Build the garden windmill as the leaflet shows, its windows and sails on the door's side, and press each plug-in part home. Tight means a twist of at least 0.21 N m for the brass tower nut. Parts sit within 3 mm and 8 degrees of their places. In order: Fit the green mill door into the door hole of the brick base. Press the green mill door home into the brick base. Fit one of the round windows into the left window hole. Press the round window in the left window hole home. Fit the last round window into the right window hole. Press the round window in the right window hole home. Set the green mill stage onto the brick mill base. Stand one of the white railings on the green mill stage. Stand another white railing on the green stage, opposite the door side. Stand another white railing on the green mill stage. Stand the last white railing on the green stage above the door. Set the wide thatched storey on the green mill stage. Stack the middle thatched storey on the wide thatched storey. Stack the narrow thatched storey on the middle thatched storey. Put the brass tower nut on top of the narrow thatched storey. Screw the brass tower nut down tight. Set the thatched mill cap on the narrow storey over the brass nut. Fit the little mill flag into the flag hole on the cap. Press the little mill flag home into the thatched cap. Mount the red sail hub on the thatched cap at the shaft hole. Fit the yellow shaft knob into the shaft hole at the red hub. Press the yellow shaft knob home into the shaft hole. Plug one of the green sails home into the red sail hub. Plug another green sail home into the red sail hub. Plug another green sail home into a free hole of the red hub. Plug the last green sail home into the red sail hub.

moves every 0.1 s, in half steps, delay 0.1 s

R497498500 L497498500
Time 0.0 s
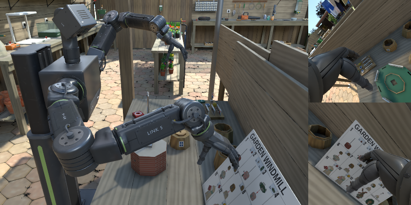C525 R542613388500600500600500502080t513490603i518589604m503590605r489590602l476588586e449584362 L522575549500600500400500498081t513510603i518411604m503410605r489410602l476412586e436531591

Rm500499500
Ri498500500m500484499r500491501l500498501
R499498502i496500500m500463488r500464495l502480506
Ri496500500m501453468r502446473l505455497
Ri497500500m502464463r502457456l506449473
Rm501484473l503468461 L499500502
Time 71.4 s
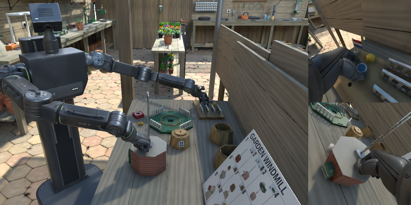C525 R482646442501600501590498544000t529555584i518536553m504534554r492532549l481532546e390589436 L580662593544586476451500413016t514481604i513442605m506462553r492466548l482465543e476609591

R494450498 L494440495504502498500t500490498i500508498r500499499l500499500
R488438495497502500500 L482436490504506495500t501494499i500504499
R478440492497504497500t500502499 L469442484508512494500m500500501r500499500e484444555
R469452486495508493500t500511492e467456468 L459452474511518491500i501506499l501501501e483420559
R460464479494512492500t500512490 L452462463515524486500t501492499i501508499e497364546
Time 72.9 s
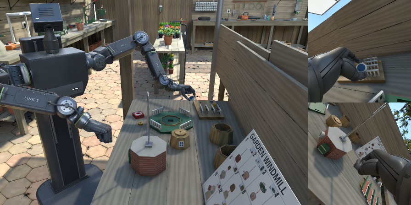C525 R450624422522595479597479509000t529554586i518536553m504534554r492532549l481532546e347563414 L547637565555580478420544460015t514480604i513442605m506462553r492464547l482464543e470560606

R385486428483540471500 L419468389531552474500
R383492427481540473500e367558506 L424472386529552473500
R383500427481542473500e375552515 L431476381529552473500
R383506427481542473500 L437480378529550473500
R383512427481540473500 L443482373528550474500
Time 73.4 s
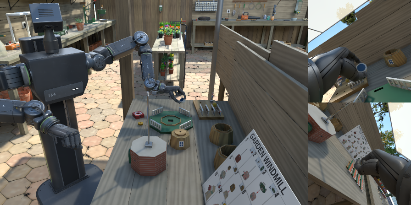C525 R426621406532586460590460486000t529554586i518536553m504534554r492532549l481532546e318575413 L531631542561575475423564502015t514480604i513442605m506462553r492464547l482464543e471562606

R383516430481540473500 L448486372528548474500
R383518430481540473500 L452488370530548475500
R386520430483540474500 L455488370528548474500
R400518439484534476500 L456488371528548474500
R414516449486530480500 L455486373528548474500e499638477
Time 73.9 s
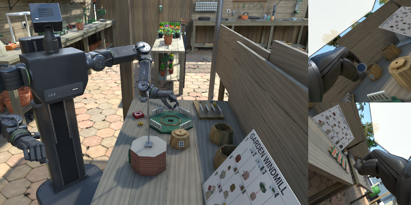C525 R402623391533573440574440468000t529554586i518536553m504534554r492532549l481532546e297584421 L520629515564570469442571540015t514480604i513442605m506462553r492464547l482464543e474579605

R444510467491520486500 L460486385524544476500e498624466
R470504482 L467486402520538480500
L477490432513526485500
L488492463
Lt500488497i501511497
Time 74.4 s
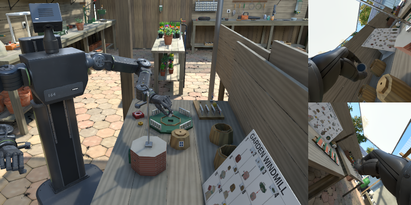C525 R391625383531566432563432463000t529554586i518536553m504534554r492532549l481532546e291586425 L512627493564567463467568565015t514480604i513442605m506462553r492464547l482464543e474602600

Lt500493499i501507499
Lt500495499i501505499
Lm500500501r500500501l500501501
Lr500501501
hold
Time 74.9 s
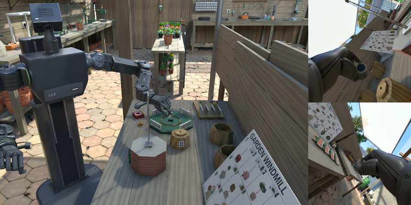C525 R391625383531566432563432463000t529554586i518536553m504534554r492532549l481532546e291586425 L511626491565566462470568567016t514481604i513441605m506462553r492464548l482465543e474603599

L497498503
hold
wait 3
B499496504
B498489514
L496496502 B497479527
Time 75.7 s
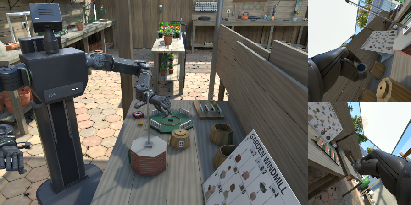C525 R391625383531566432563432463000t529554586i518536553m504534554r492532549l481532546e291586424 L511627491565566462470568567016t514481604i513441605m506462554r492465548l482465544e473603599

B496470538
B495461548
B495453558
R497500500 B494446566
B494442572
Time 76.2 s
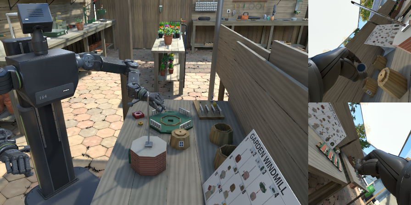C525 R400625379541566437568432473000t529554586i518536553m504534554r492532549l481532546e295586405 L502626504570566472460568562016t514481604i513441605m506462554r492465548l482465544e449603605

B494439576
B494436580
L500500500 B494435581
B494436579
B494439576
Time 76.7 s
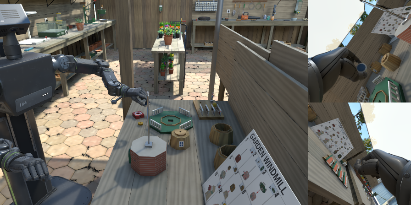C525 R417625375557566451573432493000t529554586i518536553m504534554r492532549l481532546e309586370 L481626524575566492445568548016t514481604i513441605m506462554r492465548l482465544e401603605

B494443571
B495448565
B495454557
B495462547
B496471536
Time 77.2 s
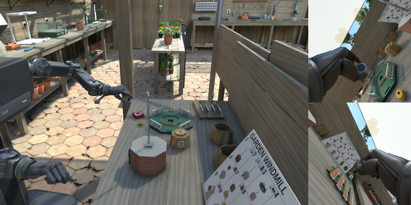C525 R433626375567566467572432511000t529554586i518536553m504534554r492532549l481532546e330586344 L458626535574566511435568533016t514481604i513441605m506462554r492465548l482465544e360603594

B497480525
B499490513
hold
hold
hold
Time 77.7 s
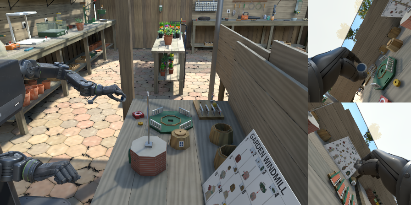C525 R438626376570566472571432517000t529554586i518536553m504534554r492532549l481532546e338586337 L450626537573566517432568527016t514481604i513441605m506462554r492465548l482465544e348603589

hold
hold
hold
hold
R500500506
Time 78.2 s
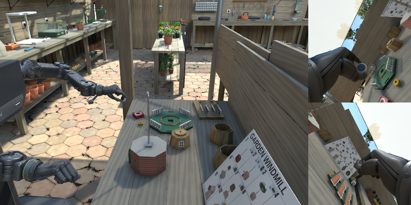C525 R438626376570566472571432517000t529554586i518536553m504534554r492532549l481532546e338586337 L450626537573566517432568527016t514481604i513441605m506462554r492465548l482465544e348603589

R513502525503502508500
R530508548507502517500
R550512576512504526500
R564518596515504532500
R571518610517504536500e633498555
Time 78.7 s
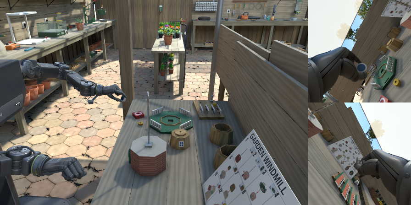C525 R443627382564572474576437514000t529554586i518536553m504534554r492532549l481532546e346587339 L450626537573566517432568527016t514481604i513441605m506462554r492465548l482465544e348603589

R573520614517506536500e637496572
R573518614517506536500e630494582
R571520613517506536500e621494590
R571520613518504537500e611494598
R574520613518504537500e603492607
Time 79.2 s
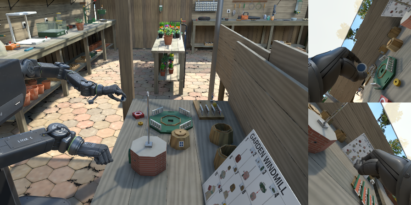C525 R458632405543588481590457504000t529554586i518536553m504534554r492532549l481532546e373586353 L450626537573566517432568527016t514481604i513441605m506462554r492465548l482465544e348602589

R574518613518506537500
R574520613518506534500
R574520610518506534500
R572522609518504534500
R563518595516504530500
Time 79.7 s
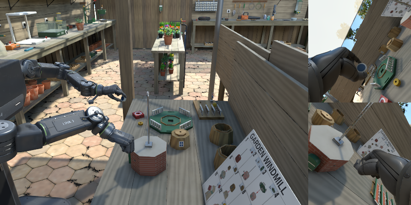C525 R473637429516598492599483496000t529554586i518536553m504534554r492532549l481532546e393586377 L450626538573566517432568527016t514481604i513441605m506462554r492465548l482465544e348602589

R552516577513504525500
R531510546
hold
hold
R500500497
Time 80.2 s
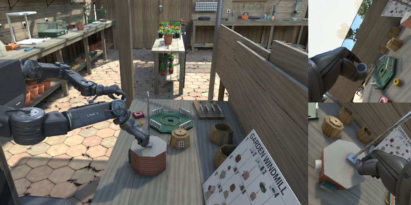C525 R482641445500600499600500494000t529554586i518536553m504534554r492532549l481532546e400588398 L450626538573566517432568527016t514481604i513441605m506462554r492465548l482465544e348602589

hold
hold
hold
L484496473507502501500t501494499i500505499m500500501
L471494445514502505500
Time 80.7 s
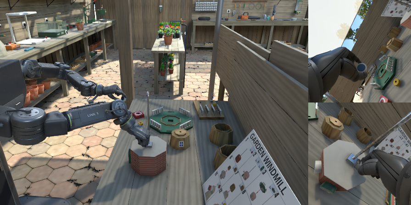C525 R483641445500600499600500493000t529554586i518536553m504534554r492532549l481532546e400588399 L450626538573566517432568527016t514481604i513441605m506462554r492465548l482465544e348602589

L455492412522504506500
L445490393527506508500
L438488382529508509500
L438488377530508511500
L444494379530508511500t500492499i501507499e571584419
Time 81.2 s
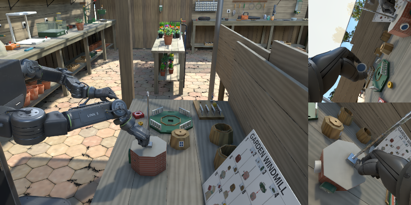C525 R483641445500600499600500493000t529554586i518536553m504534554r492532549l481532546e400588399 L442625521571566525430560539016t514481604i512441605m506462555r492465548l482465544e354612584

R497498497502500501500 L452496378532508509500t500494499i501505499m500500499e559612387
L465502379530508508500i501506499e514662326
L476508378530506508500e469684274
L491518383529506509500e456652265
L505526385530504511500t500492498i501508498e472594292
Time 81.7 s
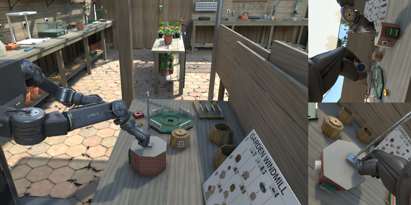C525 R483641445500600500600500493000t529554586i518536553m504534554r492532549l481532546e400588399 L433625496568564535430546554016t514480604i513441605m506462554r492465548l482465544e361640556

L522532384529506509500t500491498i501509498e487550324
L538538384530506508500t500489498i501511498m500500499r500499499e507520355
L552544386527508508500t500488497i501512497l500499499
L562550392526506507500t501486497i502513497
L570552396523506507500i502514497
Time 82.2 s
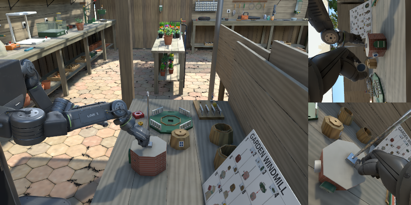C525 R483641445500600500600500493000t529554586i518536553m504534554r492532549l481532546e400588399 L438632473565560547429527564016t514480604i512441605m506462553r492464548l482465543e359652519

L574554400522506506500e562466435
L576554401522508506500e582450449
L577554403522508506500t500486496e599434459
L579554404522508506500e605418456
L579556407520506507500e600406444
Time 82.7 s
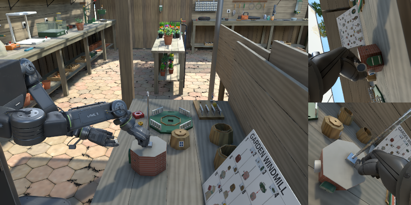C525 R483641444500600500600500493000t529554586i518536553m504534554r492532549l481532546e400588399 L453643451564554554430512571015t514480604i512441605m506462553r492464547l481465543e373644505

L571550419519506506500e582404434
L561542434516504506500e562408432
L543526460e539432449
L524512481
hold
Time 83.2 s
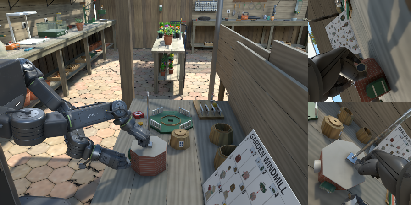C525 R483641444500600500600500493000t529554586i518536553m504534554r492532549l481532546e400588398 L467653434564548560432499574015t514479604i512441605m506462553r492464547l481465543e388626492

Lt499490497i502511497
Lt499495499i501506499
L499498504500500500500t499495499m500500501l501501501
R499502502 L500498506i501505499r500500501
R499514502 L506498511499504502500t500494499
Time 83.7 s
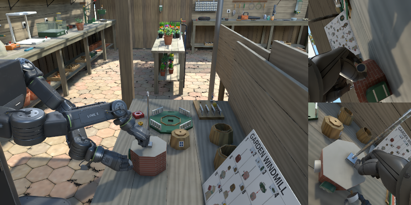C525 R483641444500600500600500493000t529554586i518536553m504534554r492532549l481532546e400588398 L468654433564549559433499574016t513481604i512441605m506462553r492464547l482465543e389624491

R499526502 L510500516497506503500m500500501e514496523
R497532500 L510500516499506502500e517492526
R496530502e501510508 L508500512e517486517
R496530502 L508498509e514486512
R499532502t500499502 L511500509e510488506
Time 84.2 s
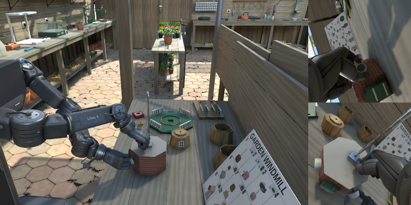C525 R482644444500600501600500493000t529556582i518536553m504534554r492532549l481532546e400590399 L469654436565550557435498576016t513481604i513441605m506462554r492464548l482465544e392624494

R502530501t500497505 L509502508499500502500
Rt500497507
Rt500496509 Lt501493499i501507499r499501500
Lt501491498i501508498
Rt499495510 Lt501490498i501510498m500500499r500500499
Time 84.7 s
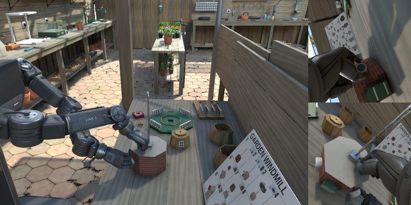C525 R482645444502600502600498494000t529558579i518536553m504534554r492532549l481532546e400591399 L470653436565550557435499576016t513480604i513441605m506462554r492464548l482465544e393622495

Rt499494511 Lt500488497i501512497
Rt499495510 L506502505t500486497i501514497r500499499l500499499
Rt499494511 L509502508m500500499e506492505
Le508492507
Rt499493512 Li502514496
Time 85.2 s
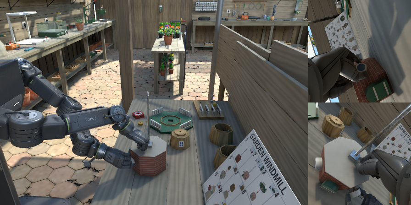C525 R482645444503600502600498494000t529558580i518536553m504534554r492532549l481532546e400591399 L470653436565550557435499576015t514479604i512441605m506462553r492464547l482465543e393622495

Rt498492513 L509504508
Rt498491513
Rt498490514
Rt498488514
Rt498488515 L509504505
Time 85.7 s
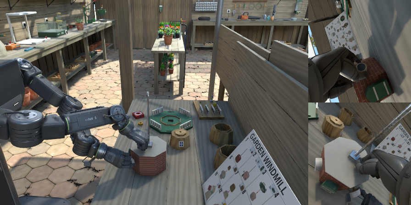C525 R482645444503600502600497494000t529558581i518536553m504534554r492532549l481532546e400591399 L470653436566550557435499576015t515479604i513441605m506462553r491464547l482465543e394621496

Rt498487515 L504504501
Rt498486515 L503504497e504490495
Le507486498
Rt498486515 Lt499488497i502513497
Rt498485515 L506504500t498492498i501508498r500500499e508486499
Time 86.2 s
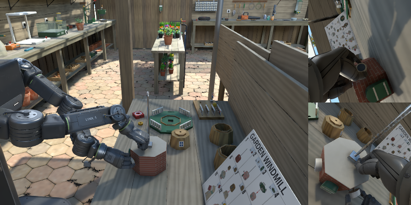C525 R482644445503600502600497494000t528557582i518536553m504534554r492532549l481532546e400590399 L470653436565550557435499576015t514480604i513441605m506462553r491464547l482465543e394620495

Lt499495499i501505499e507488501
Rt498484515 L503502503m500500501r500500501l500501501
L502502507e511490509
Rt498483515 L501502508r500501501e511488512
Rt499483515 L502502507e511488509
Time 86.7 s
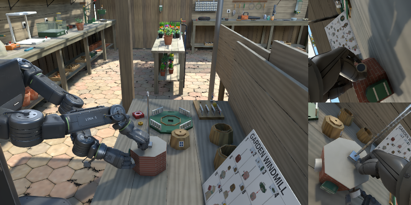C525 R482644445503600502600497494000t528557583i518536553m504534554r492532549l481532546e400590399 L470653436565550557435499576016t513480604i513441605m506462554r492464548l482465543e396618496

Le508488507
Rt499483516
Rt499482516
hold
L507502504
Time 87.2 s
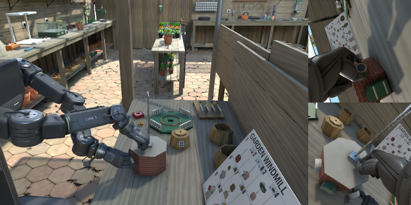C525 R482644445503600502600497493000t529556583i518536553m504534554r492532549l481532546e400590399 L470653437565550557435499576016t513480604i513441605m506462554r492465548l481466544e397616497

L509504502
Rt499481516 L509504502t501494499i500506499m500500501r500500501
L509504502t501492499i500508499
Lt501491498i501509498m500500499r500499499
Rt499480516 Lt500489498i501511498
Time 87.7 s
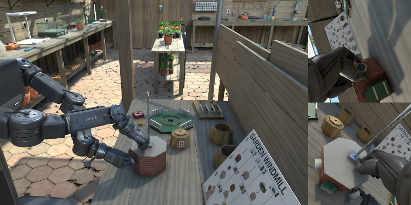C525 R482644444503600502600497493000t529556583i518536553m504534554r492532549l481532546e400590399 L470653436565550557435498576016t514480604i513441605m506462555r492465549l481466544e397616497

Lt500488497i502512497l500499499
Lt500486496i502513496
hold
Rt498480516 Li501513497
L500502497
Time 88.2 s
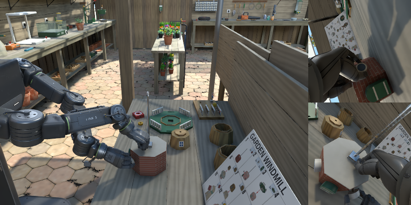C525 R483644444503600502600498493000t529556583i518536553m504534554r492532549l481532546e400590399 L470653437565550557435498576015t515480604i514442605m506462553r492464547l481465543e397616496

Rt498479516 L492502491
L488502489t499487497i501512497
Lt499492498i501508498r500500499
Lt499495499i501505499
Rt499480516 Lm500500501r500500501l501501501
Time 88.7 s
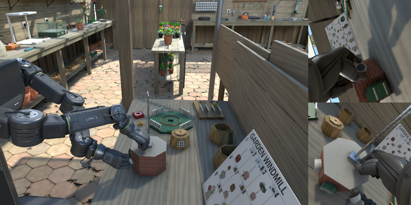C525 R483644445503600502600498493000t528555583i518536553m504534554r492532549l481532546e400590399 L468653435565550557435498576016t513480604i512441605m506462553r492464547l481465543e397616496

Li501506499
hold
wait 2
L507504501
Rt499480517 L507506501
L507506501
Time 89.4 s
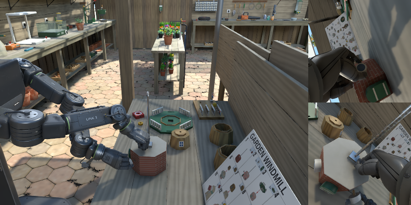C525 R483644445502600502600498493000t528555582i518536553m504534554r492532549l481532546e400590399 L469653435565550557435498576016t513480604i513441605m506462554r492464548l482466544e397616496

hold
hold
hold
L505502504495500506500
L508502507492502509500
Rt499479517 L508502507491502511500e511490515
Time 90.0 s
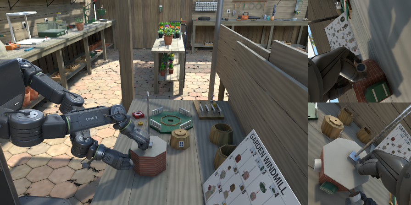C525 R483644444502600502600498493000t528555583i518536553m504534554r492532549l481532546e400590399 L469654435565552556435498576016t513480604i513441605m506462554r492464548l482466544e397616495

L508502507e512484511
L509502505496500505500e510482506
L509502508e509486505
L511502509
L511502509
